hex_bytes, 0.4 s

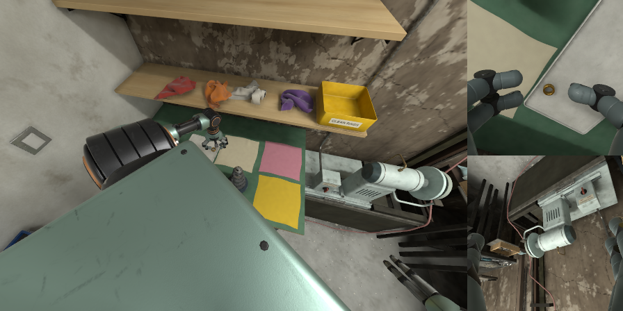R 491 529 -74, 42 82 38, -66 -1 75, 126, tips 0 -75 146, 12 74 147, -12 74 147. L -103 731 519, -1 100 0, -98 -1 -20, 42, tips 0 31 130, 12 -29 131, -12 -29 131. Base. Head 49 57. Camera 1691, 0 84 54, 100 0 0

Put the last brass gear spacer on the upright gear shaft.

7FE8048028008008000008008008008008008008008008006BE84083B7FE800442AA0800800800800800800800800800800800800800800
